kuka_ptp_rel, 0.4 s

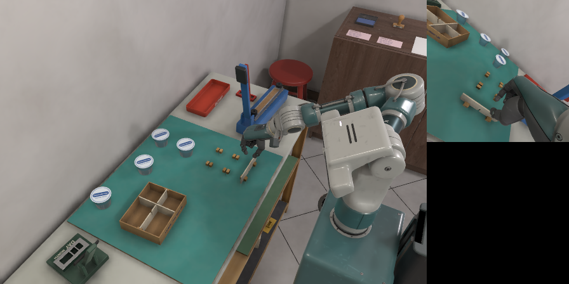R joints 38 107 -59 128 62 -31 41, 408 -372 892, 6 1 -100, 100 4 6, 7, tips 15 31 124, 15 63 125, 7 43 74, -10 40 66, -21 39 60. Torso joints 633. Base. Camera 93 513 1838, 33 -64 -69, -88 -47 1

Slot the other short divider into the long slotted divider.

PTP_REL {A1 0.54, A2 1.08, A3 -1.30, A4 0.36, A5 -1.91, A6 0.54, A7 2.92}
GRIP(7.6)
